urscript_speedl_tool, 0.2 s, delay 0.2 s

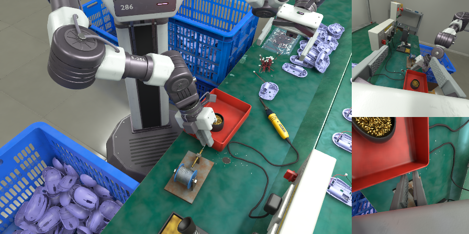R 107 710 483, 41 89 -22, 77 -46 -44, 12. L 278 428 599, -54 19 -82, -84 -2 55, 104. Camera 742, 1 77 64, 100 -1 0

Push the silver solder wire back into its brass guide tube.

speedl(in_tool([-0.001, -0.031, -0.003, 0.00, 0.00, 0.00]), a=5) # right
rq_move(226) # right
speedl(in_tool([0.000, 0.000, 0.000, 0.00, 0.00, 0.00]), a=5) # left
rq_move(0) # left
